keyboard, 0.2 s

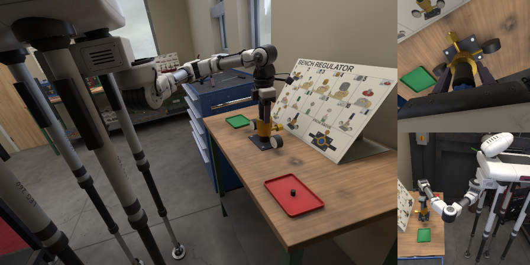R 205 318 668, -1 100 0, -1 0 -100, 58. Base. Camera 1282, -8 46 89, 99 17 0

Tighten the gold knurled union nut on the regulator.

> e1 x10
